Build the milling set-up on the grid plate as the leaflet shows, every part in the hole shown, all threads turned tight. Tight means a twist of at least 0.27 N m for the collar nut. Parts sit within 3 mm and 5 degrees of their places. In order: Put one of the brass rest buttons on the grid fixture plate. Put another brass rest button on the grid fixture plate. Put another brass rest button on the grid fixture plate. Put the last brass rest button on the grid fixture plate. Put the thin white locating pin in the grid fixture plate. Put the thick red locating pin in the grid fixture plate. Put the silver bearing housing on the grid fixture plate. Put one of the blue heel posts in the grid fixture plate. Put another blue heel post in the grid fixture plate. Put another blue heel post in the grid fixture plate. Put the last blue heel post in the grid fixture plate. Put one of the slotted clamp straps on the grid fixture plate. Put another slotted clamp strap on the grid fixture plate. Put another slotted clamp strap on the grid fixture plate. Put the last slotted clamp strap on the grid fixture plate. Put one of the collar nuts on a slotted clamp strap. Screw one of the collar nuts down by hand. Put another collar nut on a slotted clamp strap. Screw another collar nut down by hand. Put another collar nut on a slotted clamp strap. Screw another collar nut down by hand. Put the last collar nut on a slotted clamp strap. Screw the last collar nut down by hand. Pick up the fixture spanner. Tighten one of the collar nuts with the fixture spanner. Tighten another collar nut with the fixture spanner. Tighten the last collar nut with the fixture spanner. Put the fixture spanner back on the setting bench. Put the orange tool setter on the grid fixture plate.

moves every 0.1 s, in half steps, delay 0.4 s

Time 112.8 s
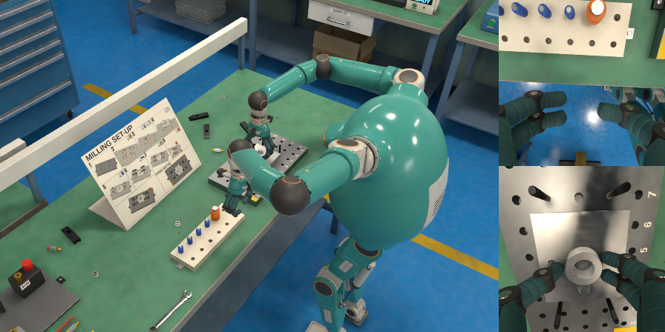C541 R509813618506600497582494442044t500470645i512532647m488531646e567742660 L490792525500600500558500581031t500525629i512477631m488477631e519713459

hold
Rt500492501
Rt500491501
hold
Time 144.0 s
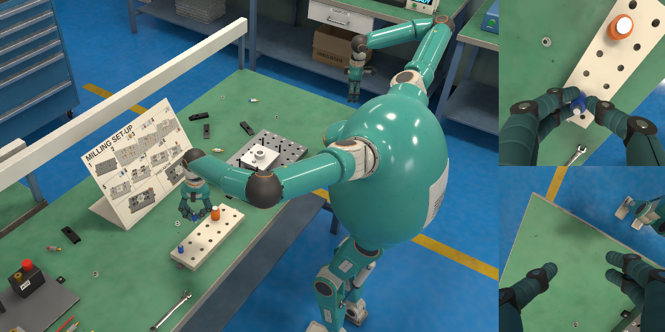C541 R606792688501600500495500400056t500463645i512535647m488535646e677713682 L455799527495600501599505490006t500512645i512490646m488486646e504720471

L561500586
L561500586
L561500586
L563500586
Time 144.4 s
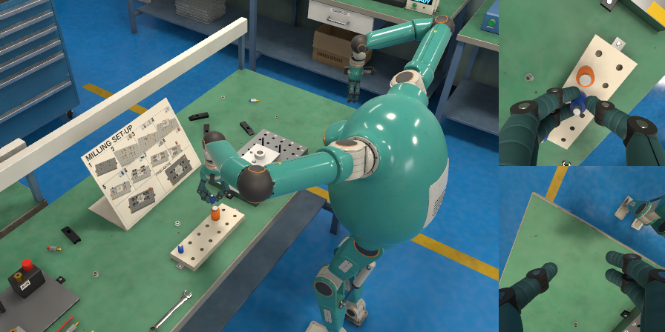C541 R606792688501600500495500400056t500463645i512535647m488535646e677713682 L469799546495600500599505490006t500512645i512490646m488486646e499720478

L563500586e473506585
L561500586e477504592
L561500586e483508597
L561498586500498500500e490508599
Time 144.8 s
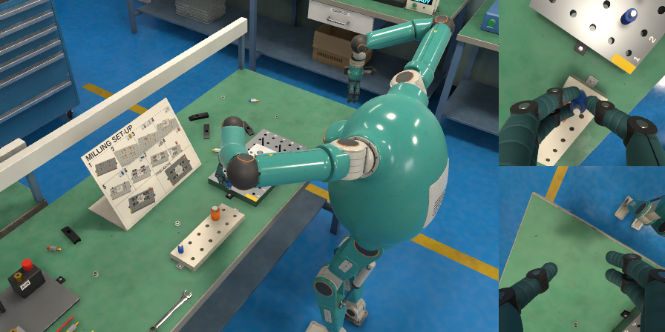C541 R606792688501600500495500400056t500463645i512535647m488535646e677713682 L483799565495600501599505490006t500512645i512490646m488486646e492723492

L563498586e496508601
L563500586e503508601
L563502586e511508601
L561498588
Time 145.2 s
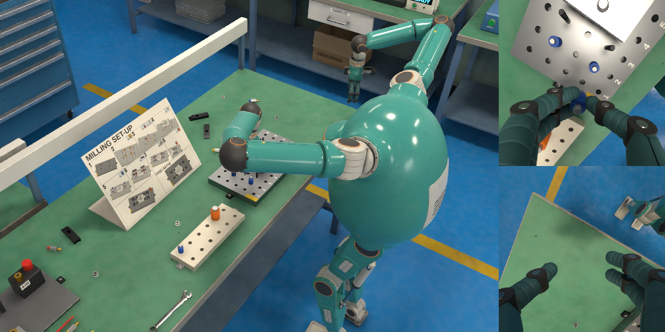C541 R606792688501600500495500400056t500463645i512535647m488535646e677713682 L497799584495600500599505490006t500512645i512490646m488486646e486724512

L561498586t500490496m500511495
L563502586
L563502586
L560508584
